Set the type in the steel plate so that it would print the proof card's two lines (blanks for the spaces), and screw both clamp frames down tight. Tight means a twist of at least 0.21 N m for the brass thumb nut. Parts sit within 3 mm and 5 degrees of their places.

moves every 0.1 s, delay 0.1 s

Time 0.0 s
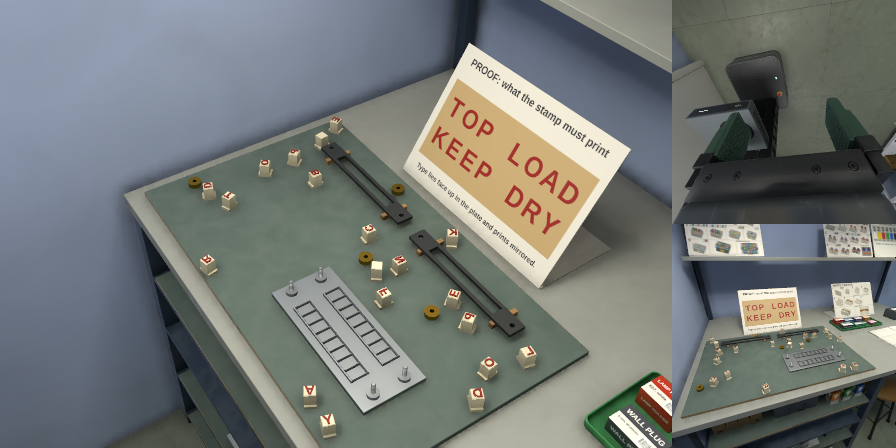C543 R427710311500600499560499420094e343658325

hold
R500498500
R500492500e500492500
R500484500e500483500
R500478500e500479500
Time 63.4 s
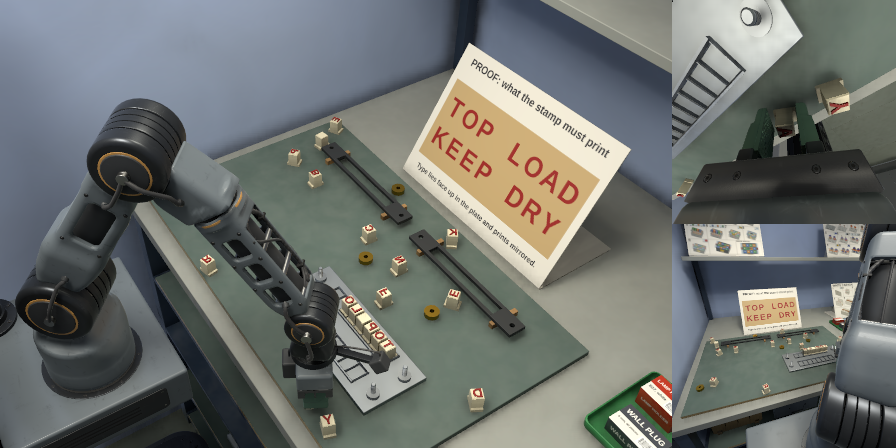C543 R495759427500600500504500400030e443641434

hold
hold
hold
hold
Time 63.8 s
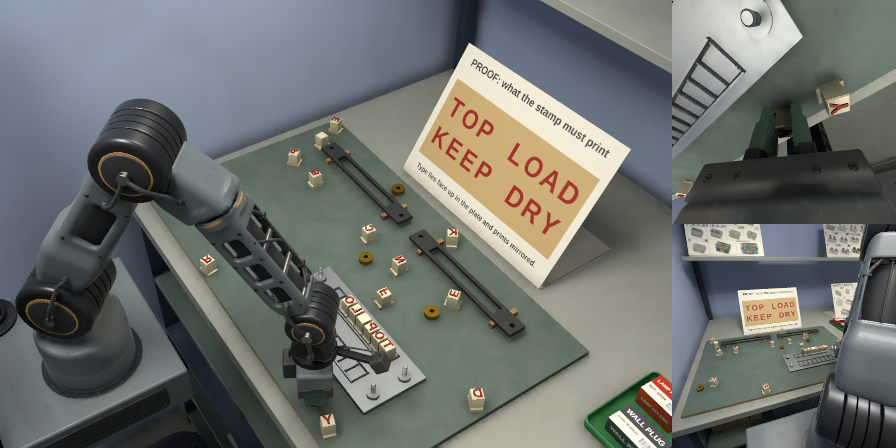C543 R495759427500600500504500400019e443641434

hold
R500494501
R500486503500497500500
R501476510500488500500
R503470518500478500500
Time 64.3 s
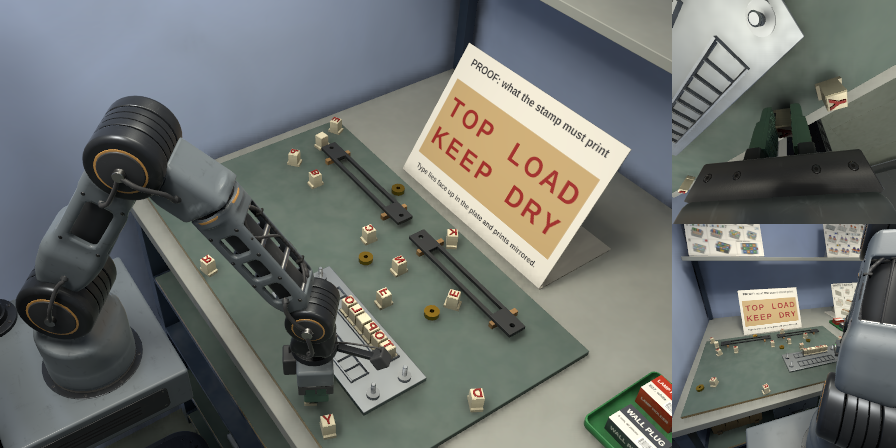C543 R495754428500600500509500400019e439638436

R506476529500466500500
R507488538500456500500
R508497542500451500500
R508500542500450500500
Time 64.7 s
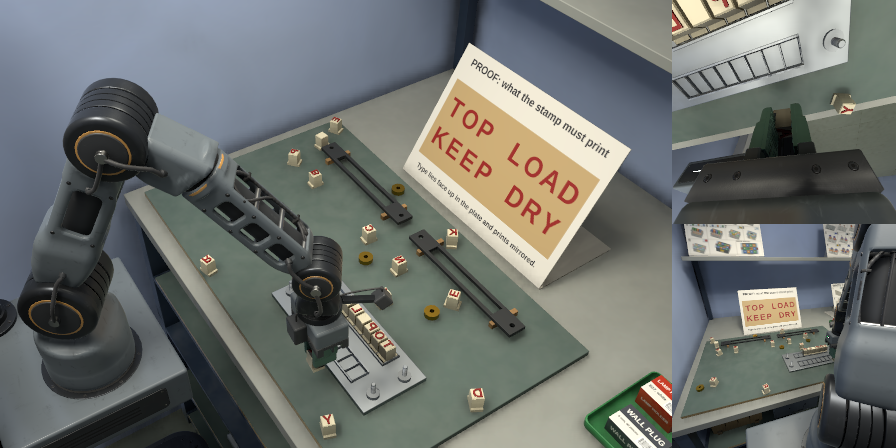C543 R498746442500600500561500421019e436637442

R507500542501450500500
R508500543501450500500
R508500543501450500500
R508500542501450499500
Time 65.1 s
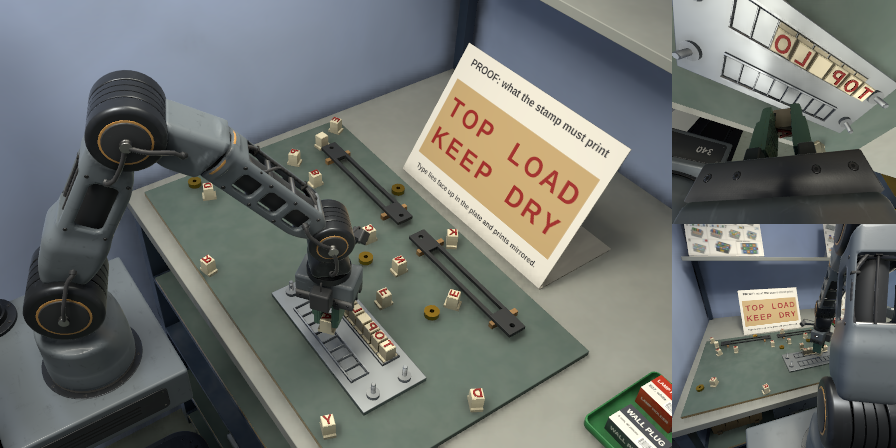C543 R501746461499600500599501486019e439639449

R507500538500455499500
R505500532500462500500
R504500521501475500500
R502500510501487500500
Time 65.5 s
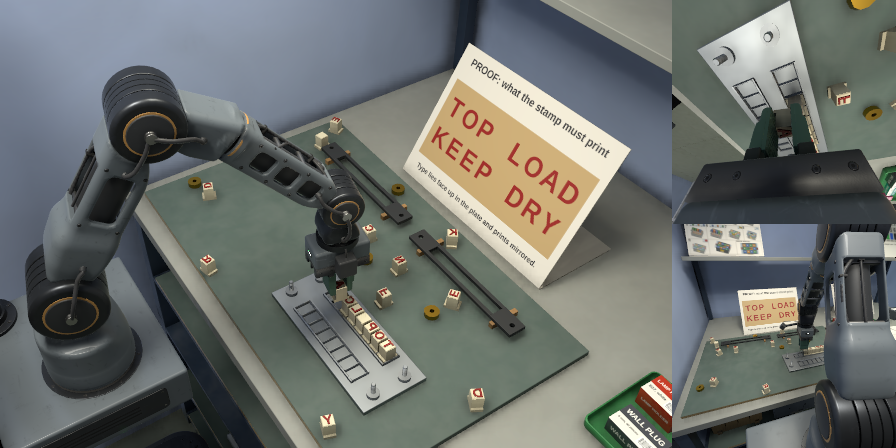C543 R504746477500600500588500548019e442642454

R501500503500495500500
R500500501
hold
hold
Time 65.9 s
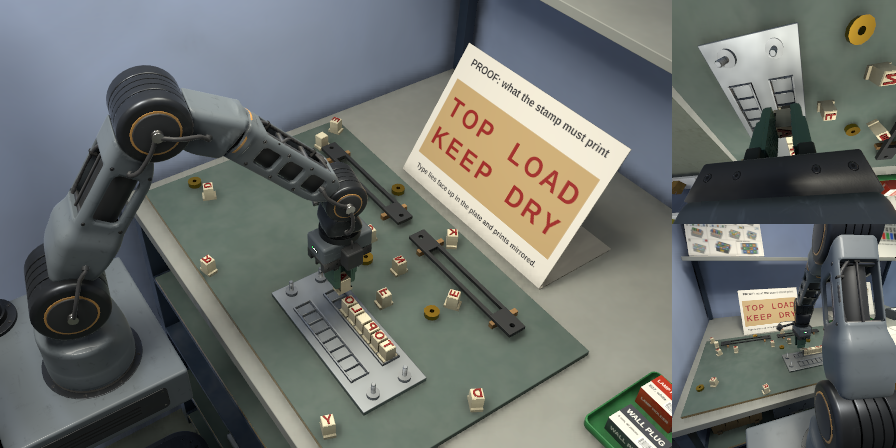C543 R504746478500600500584500554019e442642455

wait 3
R500502500
R500505500
R500511500
R500516500
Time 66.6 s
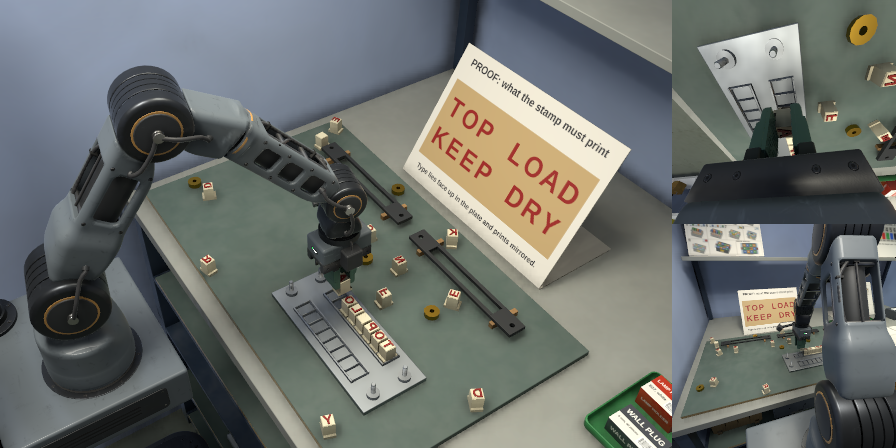C543 R504747478500600500584500554019e444643455

R501517500
R501514500
R500510500
R500507500
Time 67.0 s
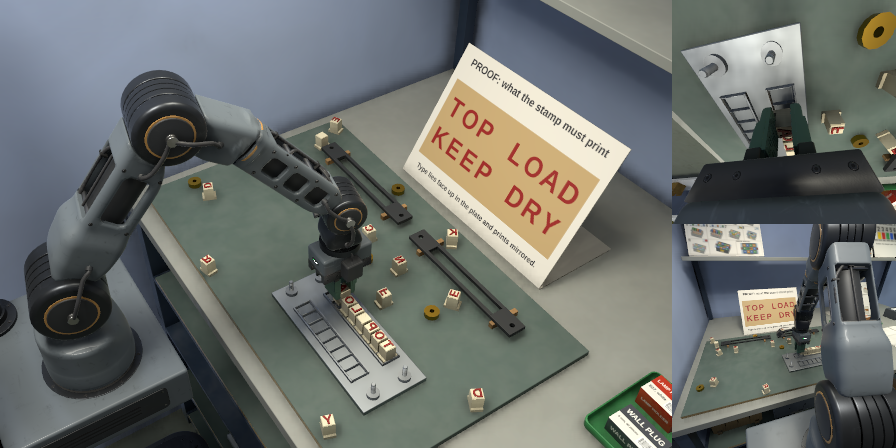C543 R504754478499600500584501554019e447645457

R500505500
R500504499
hold
hold
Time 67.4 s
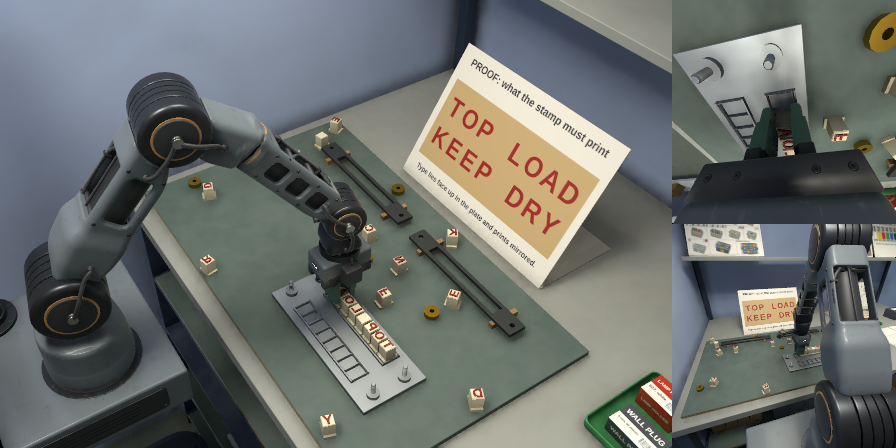C543 R504756478500600500584500554019e448646457

R500501500499500500511
hold
hold
hold
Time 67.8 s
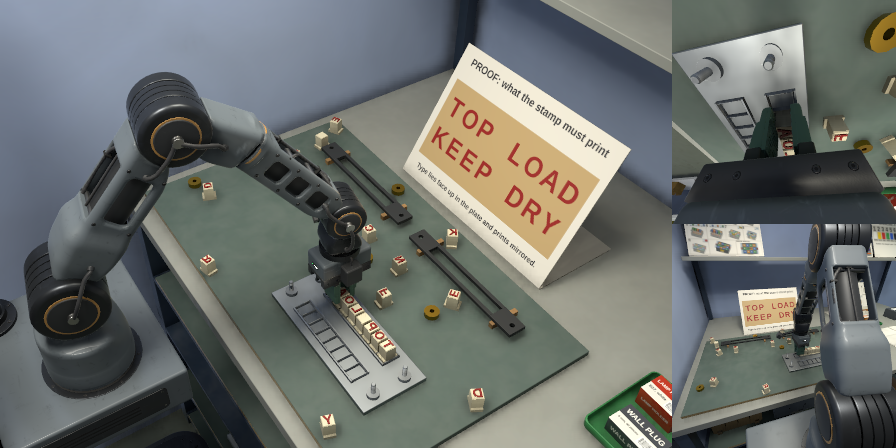C543 R504756478500600499584501554019e448646457

hold
hold
R500498500
R500494500
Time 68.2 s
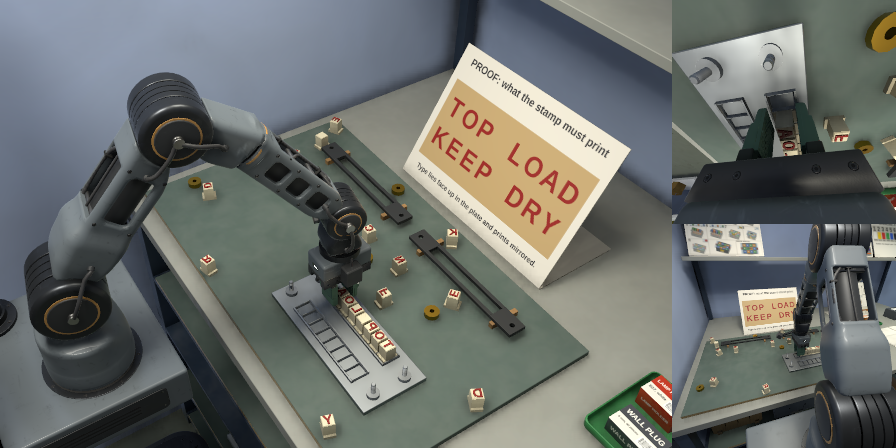C543 R504756478500600499584501554030e448646457

R503489497500503500500
R507483493500508500500
R515484485501517500500
R524490474501528500500
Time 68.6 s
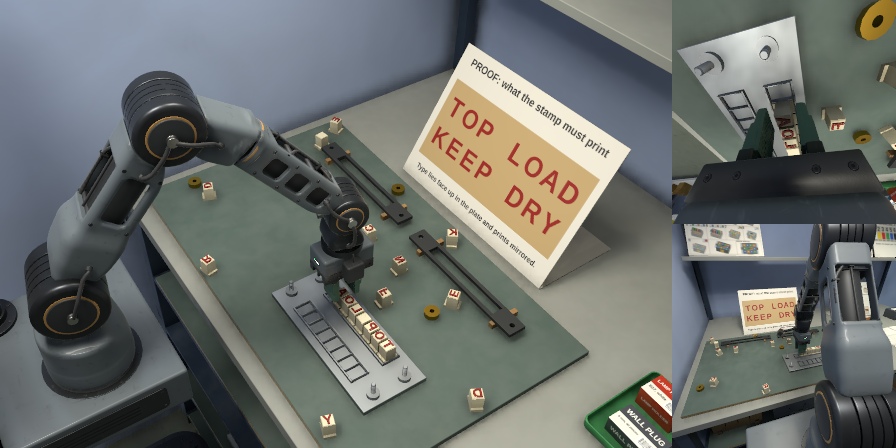C543 R507751476500600499589500546030e446644454

R533496466500537500500
R538499462499543500500
R539500460500545500500
R539500460500546500500
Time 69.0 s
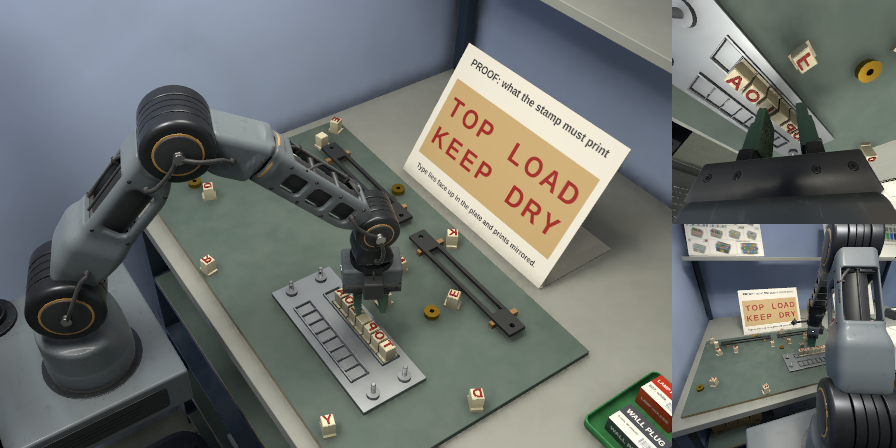C543 R521749460500600500599500489030e455649448

R539500460500546500500
R540500460500545500500
R540500459500545500500
R539500460499546500500
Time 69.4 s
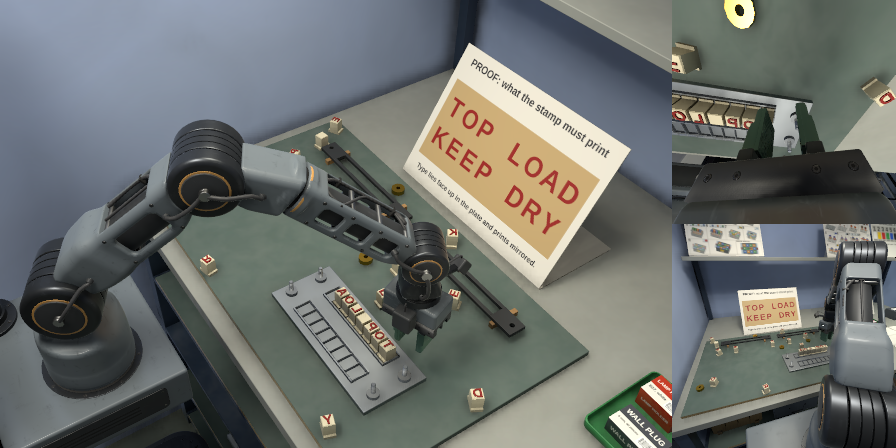C543 R539749442500600500568501427030e465659440

R536500463499542500500
R531500468500536500500
R523500477500526499500
R513500488500514499500
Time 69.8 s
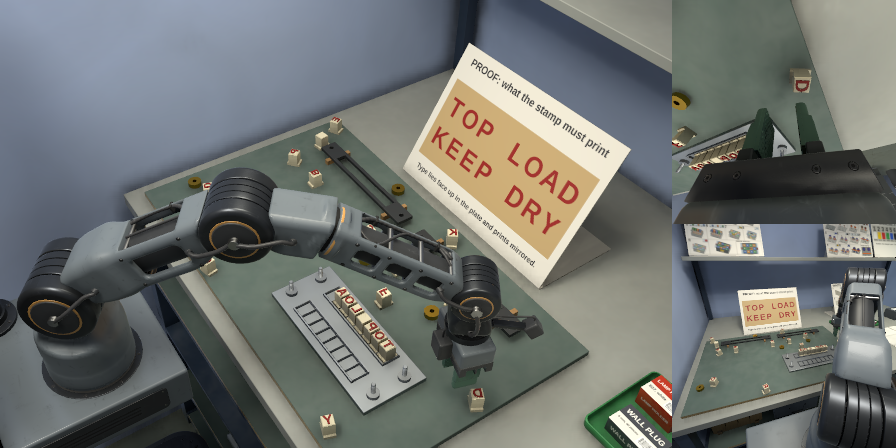C543 R553749426499600500515500401030e473673434

R505500496500506500500
R502500499500502500500
R501500500
hold
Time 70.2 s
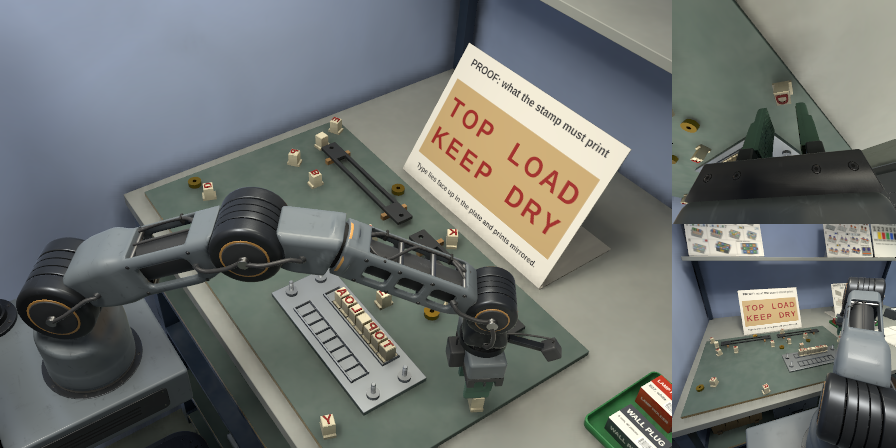C543 R555749424500600500506500400030e474675433

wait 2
R500501500
R499503500
R499509500
R500513500
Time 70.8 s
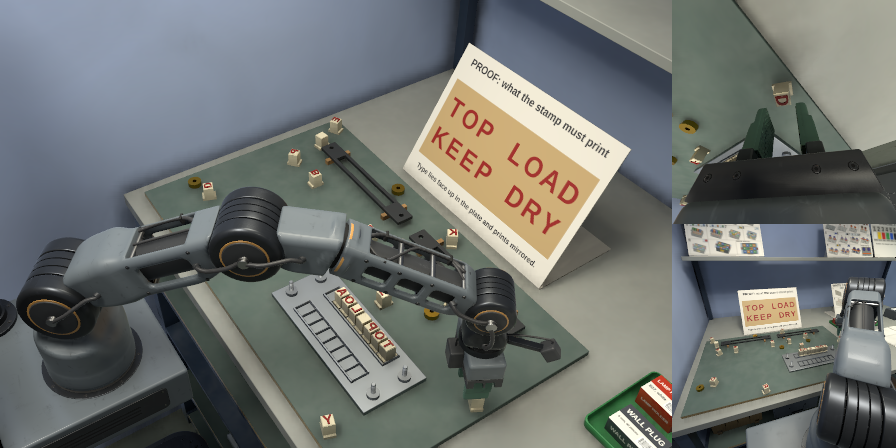C543 R555751424500600500506500400030e474675433

R500517500
R499517500
R499513500
R500508500
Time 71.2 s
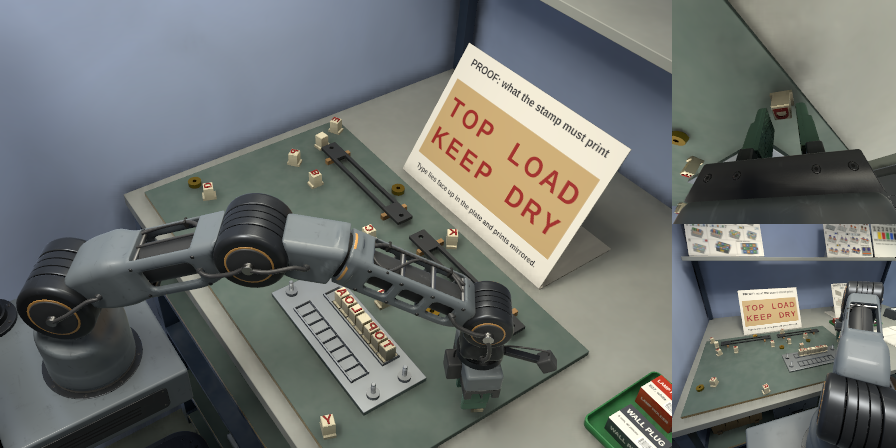C543 R555758424500600500506500400030e476678433

R500504500
hold
R500500501
R500500500500499500470
R500501500
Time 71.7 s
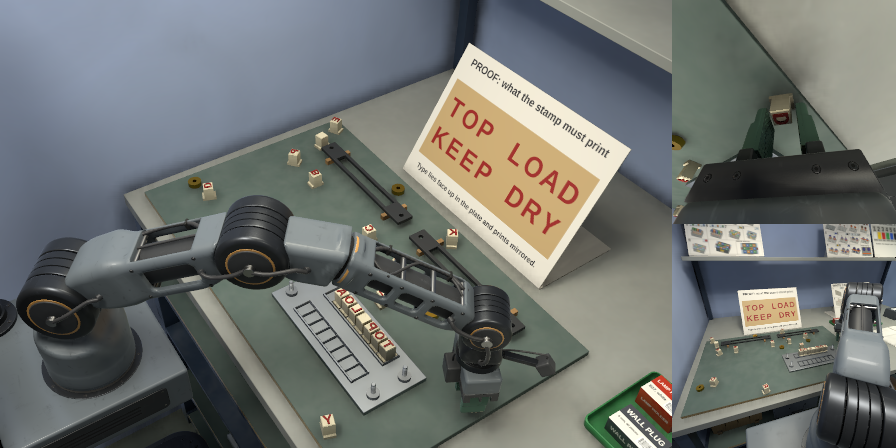C543 R555759425500600500506500400030e476678433

hold
hold
hold
hold
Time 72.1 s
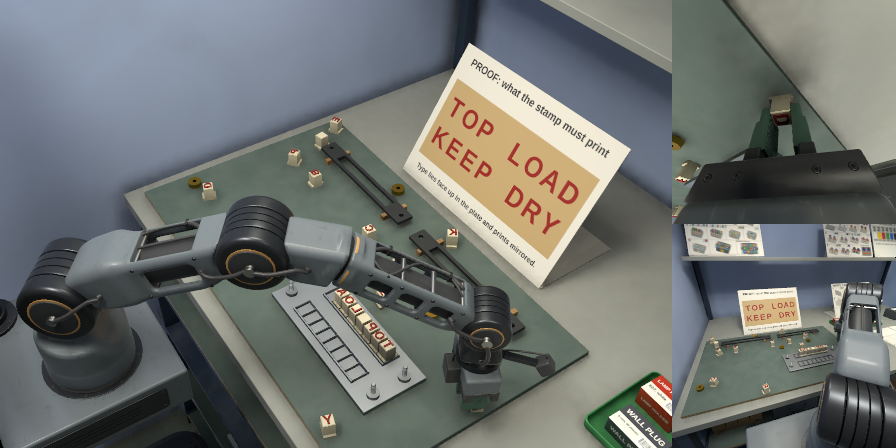C543 R555759424500600500507500400019e476678433

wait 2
R500494501500501500500
R497487503500502500500
R490476510500505500500
R481468520500510500500
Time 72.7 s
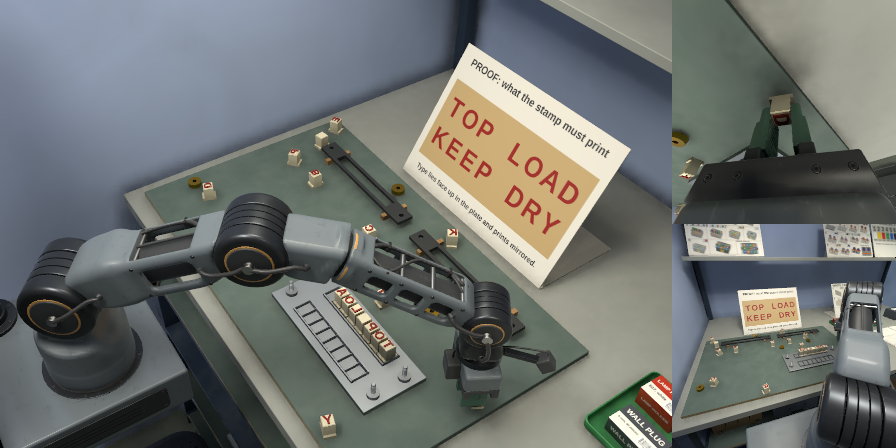C543 R554755425500600500504500400019e474673434

R469475533500517500500
R459488542500523501500
R455496547500525501500
R453499548500526501500
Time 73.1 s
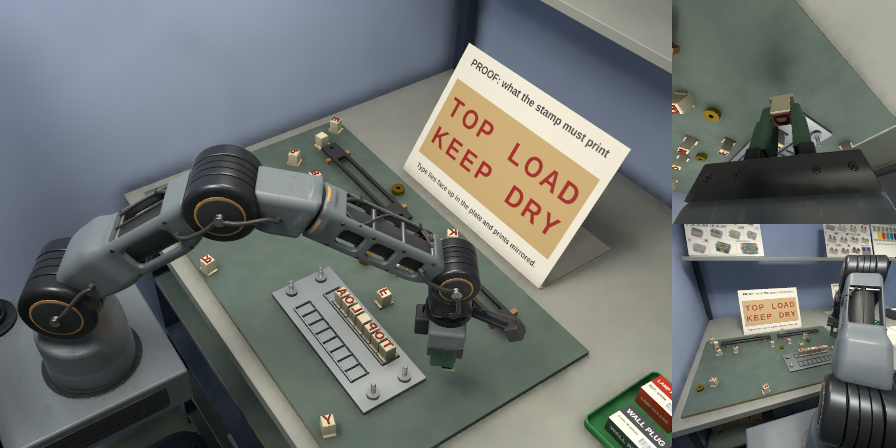C543 R540746441501600500476500403019e462655442

R453500549500526501500
R453500550501526501500
R454500549501526501500
R454501548500526501500
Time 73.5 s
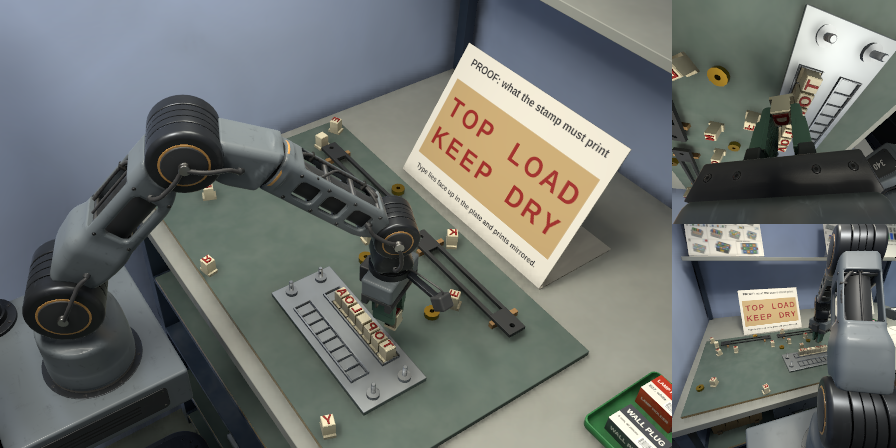C543 R519746463500600500441500420019e449645451

R459501544500524501500
R466500537501520500500
R478500524501513500500
R489500512500506501500
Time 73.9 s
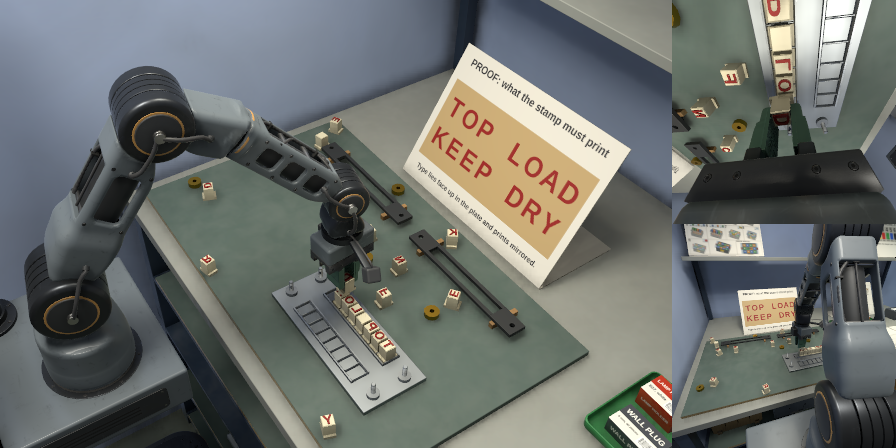C543 R503746481501600500418500443019e441641456

R496500505500502501500
hold
hold
hold
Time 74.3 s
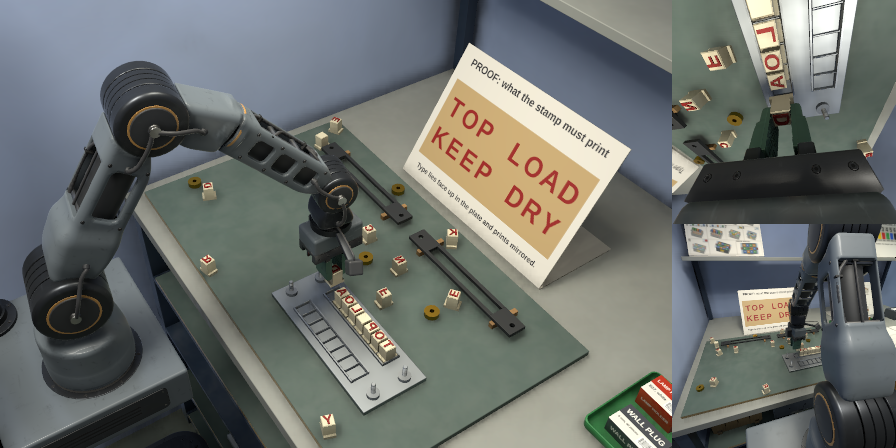C543 R501746483500600500416500446019e441641457

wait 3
R501502500
R501506501
R501512501
R501516501
